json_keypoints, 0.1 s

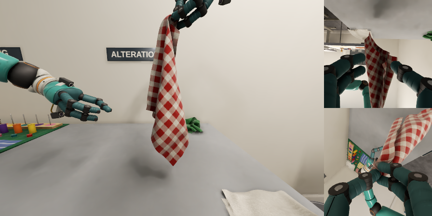R 495 -38 1181, 19 66 -73, -72 -41 -56, 0, tips 0 -5 142, 12 8 145, -12 4 144. L 500 178 950, -9 -90 -42, 100 -9 0, 40, tips 0 29 146, 12 -28 147, -12 -28 146. Base. Head 0 11. Camera 196 0 1020, 98 0 -20, 0 -100 0
{"right": {"points": [472.7, -117.4, 1268.0, 502.7, -34.2, 1186.3, 488.3, -42.4, 1175.1], "thumb": [0.0, -4.7, 142.4], "index": [11.5, 7.6, 144.7], "middle": [-11.5, 4.3, 143.9]}, "left": {"points": [510.3, 286.3, 1001.0, 530.0, 175.2, 950.1, 470.0, 180.8, 950.3], "thumb": [0.0, 29.3, 145.7], "index": [11.5, -28.1, 146.6], "middle": [-11.5, -28.2, 146.4]}, "base": [0.0, 0.0, 0.000], "head": [-0.001, 0.200]}

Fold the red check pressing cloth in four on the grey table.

{"right": {"points": [481.3, -122.5, 1268.0, 500.2, -36.1, 1186.3, 486.9, -46.1, 1175.1], "thumb": [0.0, 14.3, 130.4], "index": [11.5, -8.9, 137.3], "middle": [-11.5, -8.8, 136.8]}, "left": {"points": [511.3, 274.3, 1008.9, 530.9, 163.2, 958.2, 471.2, 168.8, 958.3], "thumb": [0.0, 29.8, 145.7], "index": [11.5, -28.6, 146.6], "middle": [-11.5, -28.7, 146.5]}, "base": [-0.2, 0.0, 0.000]}
